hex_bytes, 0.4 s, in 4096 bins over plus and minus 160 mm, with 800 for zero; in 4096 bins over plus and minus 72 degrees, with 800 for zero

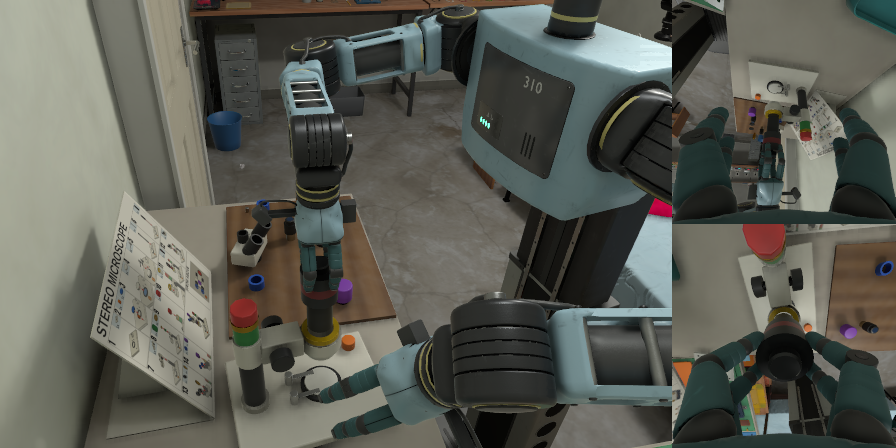R -20 509 579, 0 100 0, -15 0 99, 40, tips 20 -27 130, 19 29 131, -19 29 131, -19 -28 130. L 63 464 337, -25 84 49, -89 0 -46, 112, tips 19 66 131, 19 -66 131, -19 -66 131, -19 66 131. Base. Camera 811, 1 59 81, 100 -1 0

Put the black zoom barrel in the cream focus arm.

7FC7F9875800800800C68800800800800800800800800800800800800800800800800800800000800800800800800800800800800800800800800800800
